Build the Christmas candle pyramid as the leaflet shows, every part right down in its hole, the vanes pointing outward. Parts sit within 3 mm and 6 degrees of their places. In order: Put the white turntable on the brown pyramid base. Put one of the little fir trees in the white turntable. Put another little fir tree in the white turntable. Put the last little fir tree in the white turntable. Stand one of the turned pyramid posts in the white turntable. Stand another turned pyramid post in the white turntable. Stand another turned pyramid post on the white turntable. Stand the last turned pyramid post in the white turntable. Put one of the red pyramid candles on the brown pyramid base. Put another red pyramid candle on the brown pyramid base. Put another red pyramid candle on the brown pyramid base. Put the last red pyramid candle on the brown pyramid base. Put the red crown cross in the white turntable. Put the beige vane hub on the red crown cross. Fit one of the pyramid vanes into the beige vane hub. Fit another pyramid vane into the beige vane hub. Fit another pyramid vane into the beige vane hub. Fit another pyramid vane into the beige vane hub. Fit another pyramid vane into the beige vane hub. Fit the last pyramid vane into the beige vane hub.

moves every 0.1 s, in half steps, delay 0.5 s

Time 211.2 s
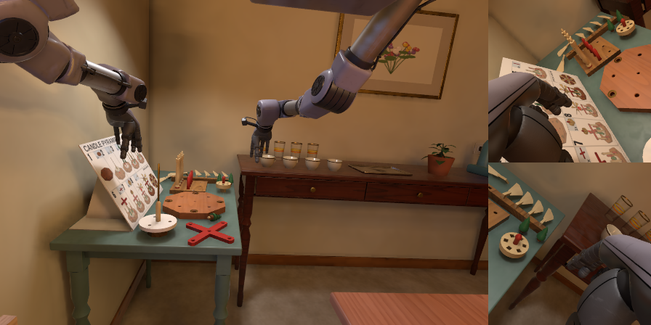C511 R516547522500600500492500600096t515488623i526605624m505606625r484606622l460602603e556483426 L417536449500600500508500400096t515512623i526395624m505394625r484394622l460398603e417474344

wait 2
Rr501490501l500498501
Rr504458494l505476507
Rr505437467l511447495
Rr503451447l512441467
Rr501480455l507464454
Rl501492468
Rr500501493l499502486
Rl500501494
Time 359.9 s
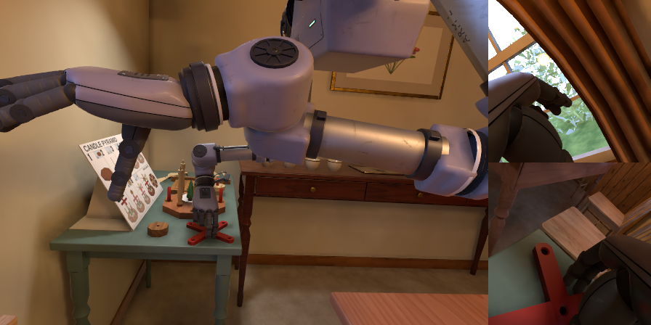C511 R480595448500600500526500403048t515515624i523578626m505578625r489540564l473538558e545519463 L457513315439579498575558530096t515512623i526395624m505394625r484394622l460398603e585502316

R485414540500502500500
R483410549500504500500r500501498l500501498
R480410556500506497500
R480410559
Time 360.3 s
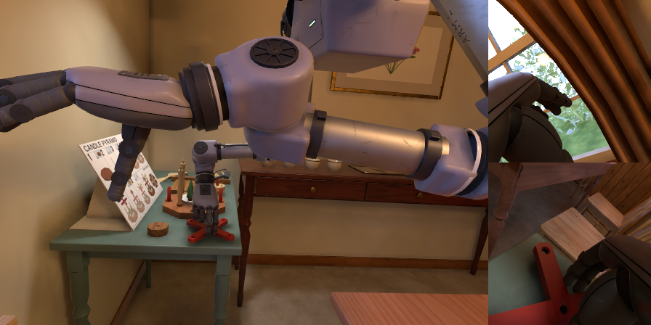C511 R480589448500600500526500403046t515516624i523577626m505577625r489540560l473538555e547519465 L457513315439579498575558530096t515512623i526395624m505394625r484394622l460398603e585502315

R476412560499504498500r500501499l500501498
R476414560498506501500
R475416563
R472420565499504498500
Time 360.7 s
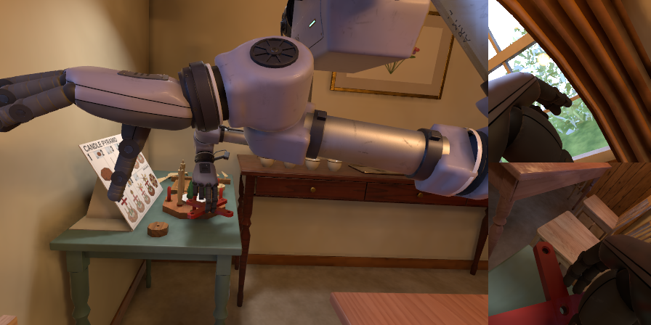C511 R477571457500600500524500403045t515516625i523576625m505576625r488541557l473538553e547516480 L457513315439579498576558530096t515512623i526395624m505394625r484394622l460398603e585502315

R467430571499504498500
R463438580499506498500
R462452588
R461464589498504501500
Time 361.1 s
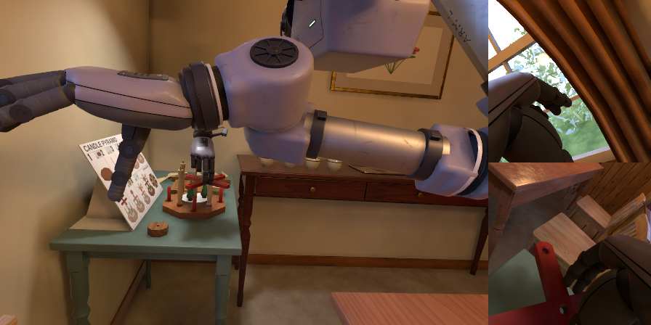C511 R472553469500600500520500402045t515516625i523576625m505576625r488542556l472540551e543505506 L457513315439579499576558530096t515512623i526395624m505394625r484394622l460398603e585502315

R464476581498504501500
R470488569500504500500
R480504543
R490514523
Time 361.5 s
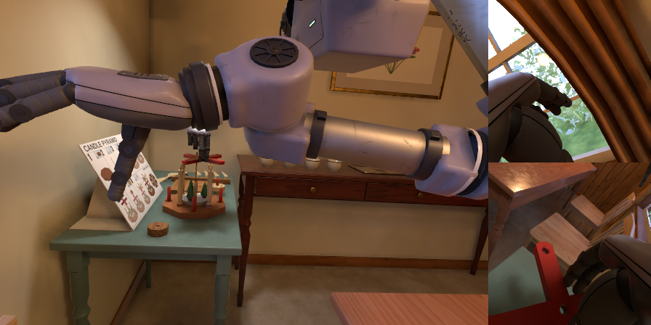C511 R466539484501600500517500402045t515516625i523576625m505576625r488542556l472540551e535484528 L457513315439579499576558530096t515512623i526395624m505394625r484394622l460398603e585502315

R496512508
hold
hold
hold
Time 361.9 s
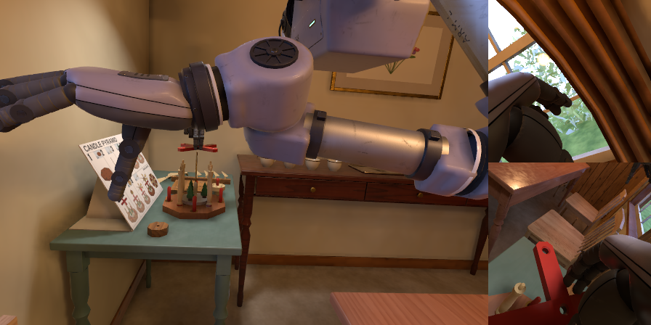C511 R459534500501600499515499401045t515516625i523576625m505576625r488542556l472540551e531477532 L457513315439579498576558530096t515512623i526395624m505394625r484394622l460398603e585502315

R502502499501500502500
R503506498502498506500
R503510498501498507500
R502512499
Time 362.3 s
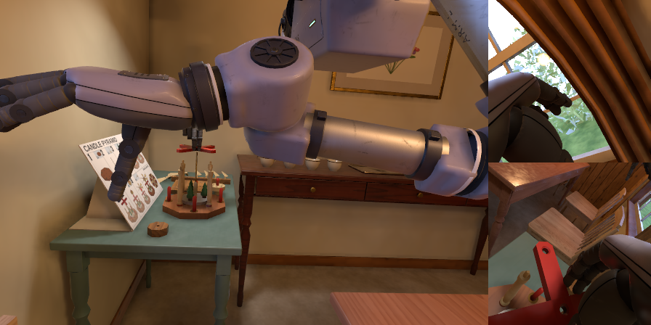C511 R458536502501600499515499401045t515516625i523576625m505576625r488542556l472540551e530479531 L457513315439579498575558530096t515512623i526395624m505394625r484394622l460398603e585502316

R502512499
R499512498
R500512500
R500510500
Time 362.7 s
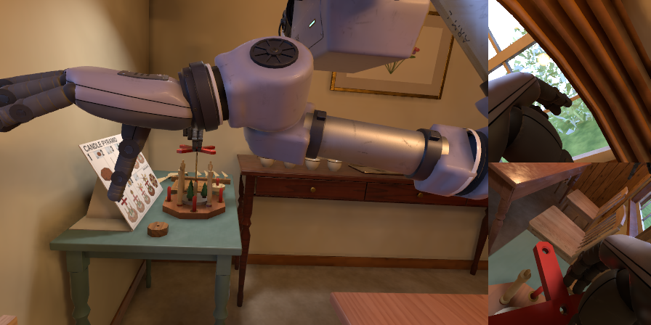C511 R458538502497600500516500401045t515516625i523576625m505576625r488542556l472540551e532478531 L458513315439579498575558530096t515512623i526395624m505394625r484394622l460398603e585502316

R500510500
R500512500
R500512500
R500512500
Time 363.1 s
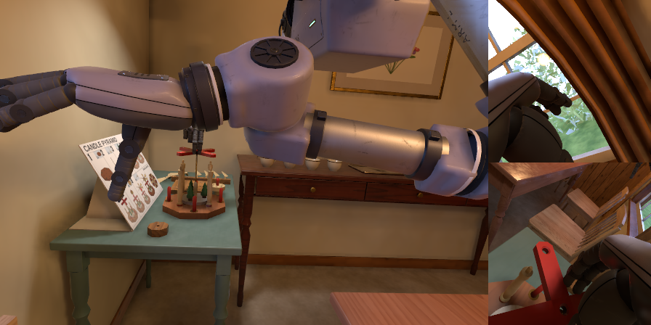C511 R458540501497600500516500401045t515516625i523576625m505576625r488542556l472540551e532481530 L457513315439579498575558530096t515512623i526395624m505394625r484394622l460398603e585502316

R500510500
R500510500
R500512500
R500512500
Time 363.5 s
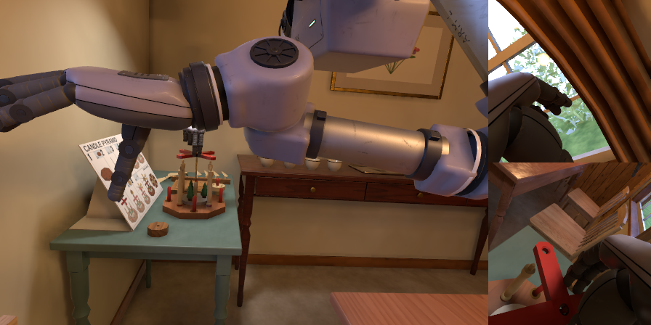C511 R459543502497600500516500401045t515516625i523576625m505576625r488542556l472540551e532483528 L457513315439579498575558530096t515512623i526395624m505394625r484394622l460398603e585502316

R500510500
R498510501
R498512501
R500512500
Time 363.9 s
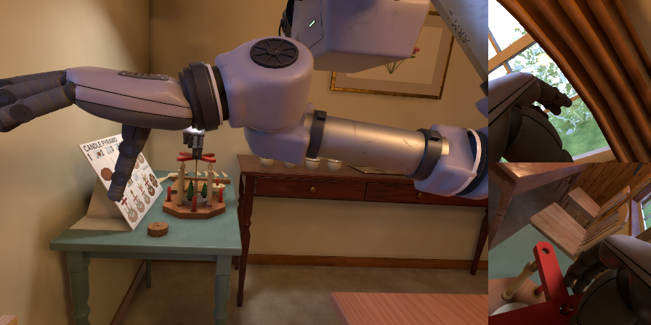C511 R459545502497600500516500401045t515516625i523576625m505576625r488542556l472540551e532485527 L458513315439579498575558530096t515512623i526395624m505394625r484394622l460398603e585502316

R502512499
R500512500
R500512500
R500510500
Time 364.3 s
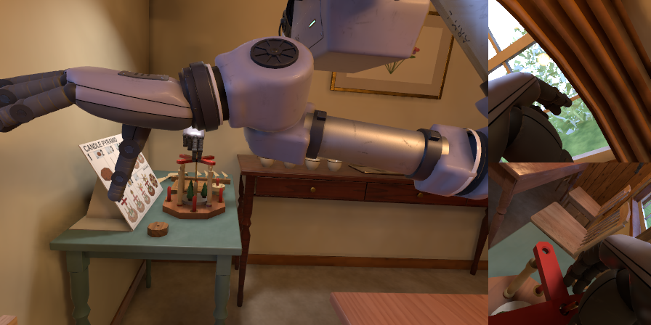C511 R458548502497600500516500401045t515516625i523576625m505576625r488542556l472540551e532487525 L457513315439579498575558530096t515512623i526395624m505394625r484394622l460398603e585502316

R500510500
R500512500
R500512500
R500512500
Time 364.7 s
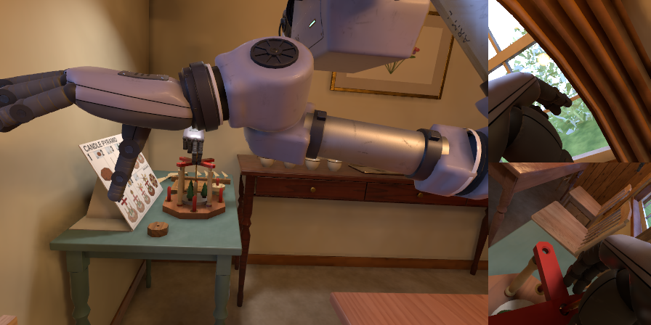C511 R458550502497600500516500401045t515516625i523576625m505576625r488542556l472540551e532489523 L457513315439579498575558530096t515512623i526395624m505394625r484394622l460398603e585502316

R500508500
hold
Ri500493500m500490497r500501499l500501500
hold
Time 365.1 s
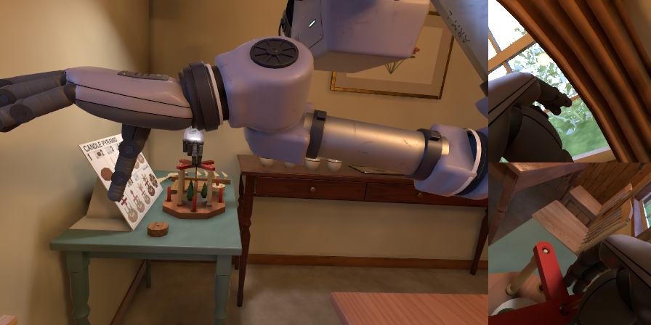C511 R459553502497600500516500401045t515516625i523576625m505576625r488542556l472540551e532491522 L457513315439579498575558530096t515512623i526395624m505394625r484394622l460398603e585502316

hold
R500500500
hold
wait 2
R500500500
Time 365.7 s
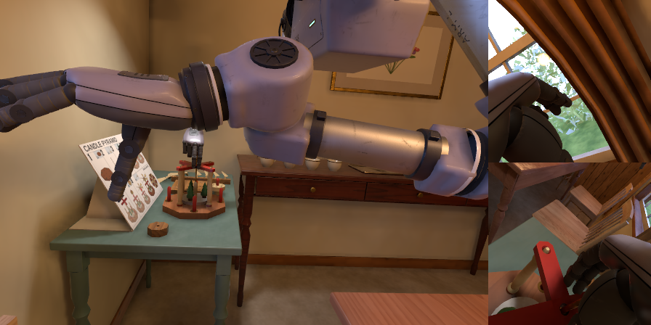C511 R458553502497600500516500401046t515515625i523576626m505577625r488543555l472540551e532492521 L457513315439579498575558530096t515512623i526395624m505394625r484394622l460398603e585502316

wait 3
Rt501513498i500494499m500493498
Rt500504500i500498500m500498500
Rt500499500i500501500m500501500
hold
Ri500501500m500501500
Rt500499500i500501500m500501500
Rt500497500i500504500m500503500
Rt500493500i501509500m500507500r500498503l500499503
Rt500492500i501509500m500508500r500497506l500499504
Rt500496500i500505500m500505500r500498507l500499504
R500496500i500501500r500499506l500499504
R500478500500506500500t500501500r500500504l500499504
R497458505500512500500r500500503l500499503
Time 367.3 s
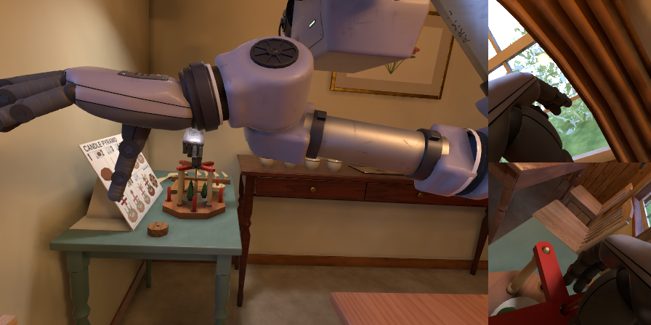C511 R458553502497600500516500401057t515510625i524582626m505582625r488543556l472540551e531492521 L457513315439579498575558530096t515512623i526395624m505394625r484394622l460398603e585502316

R489448519500524500500l500499502
R479450532500532500500
R470462546499538498500
R463478554499538498500i500499500
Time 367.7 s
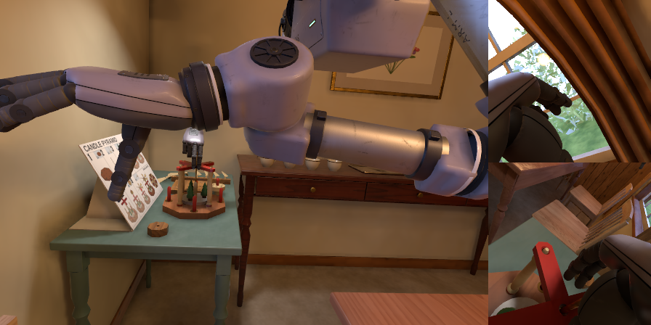C511 R458552501497600500514500401065t515506625i524587626m505586625r489540564l473539557e532490523 L457513314439579498575558530096t515512623i526395624m505394625r484394622l460398603e585502316

R464496558500538500500
R468506560500538500500
R476516564500538500500
R487524561500536500500
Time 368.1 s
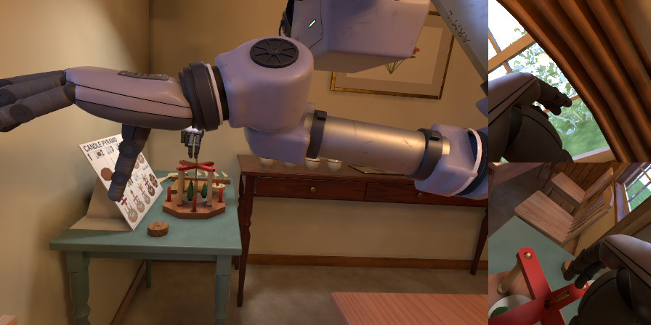C511 R455542508498600501493501400065t515507625i524587626m505586625r489540566l473538559e533477532 L458513315439579499576558530096t515512623i526395624m505394625r484394622l460398603e585502315

R504534558500538500500
R521540552500538500500
R531544547500538500500
R536544540501536502500
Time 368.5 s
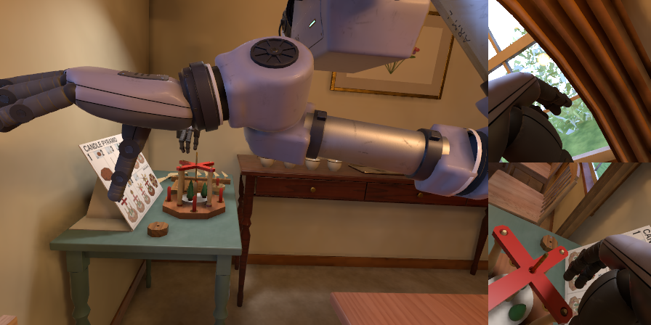C511 R448542520499600501466500406065t515507625i524586626m505586625r489540566l473538559e531474534 L457513315439579498575558530096t515512623i526395624m505394625r484394622l460398603e585502315

R542542538500538500500
R546540535500536500500
R547540534500538500500
R546540533500538500500
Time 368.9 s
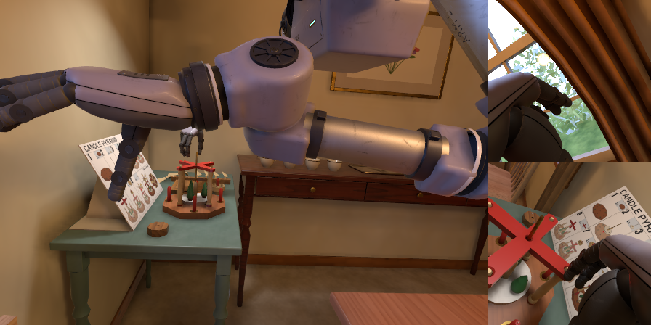C511 R451550531499600500442500419065t515507625i524586626m505586625r489540566l473538559e535470536 L457513315439579498576558530096t515512623i526395624m505394625r484394622l460398603e585502315

R549542533500538500500
R549542533500536500500
R547540531500536500500
R544540527500534500500
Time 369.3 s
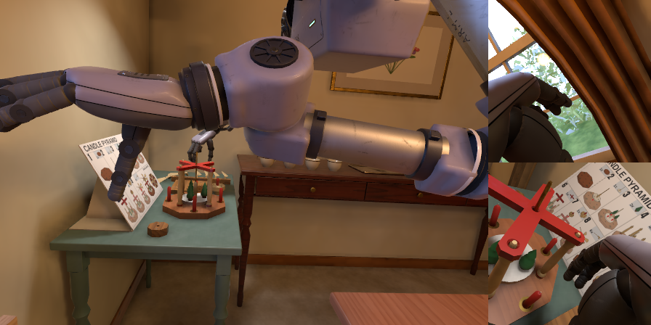C511 R460559539500600500422500438065t515507625i524586626m505586625r489540566l473538559e540462539 L457513315439579498576558530096t515512623i526395624m505394625r484394622l460398603e585502315

R533538520500526500500
R520534512500518500500
R507518505
hold
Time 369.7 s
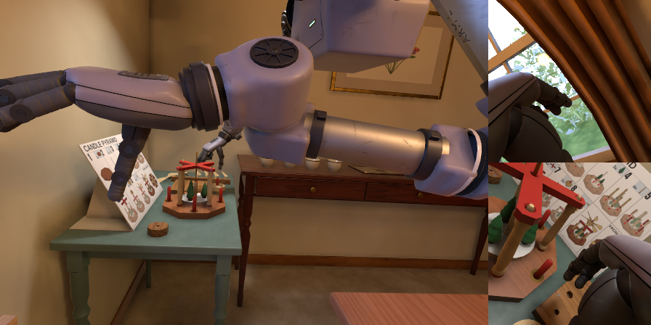C511 R471568546500600500408500462065t515507625i524586626m505586625r489540566l473538559e545461539 L458513315439579498576558530096t515512623i526395624m505394625r484394622l460398603e585502315

hold
hold
R501514502502502499500t500501500i500501500m500498500
R501526502t500504500i500497500m500494500
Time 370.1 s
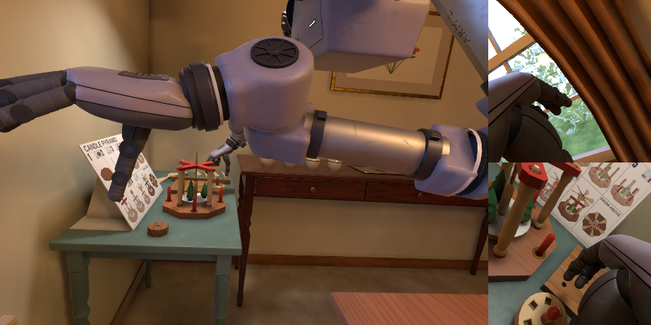C511 R475574549500600499403499475065t515507625i524586626m505586625r489540566l473538559e550467537 L458513314439579498576558530096t515512623i526395624m505394625r484394622l460398603e585502316

R502534499t500508500i499493500m500491500
R500536500t500510500i499491500m500490500
R500532500t500510500i499490500m500490500
R500524500t500510500m500495500
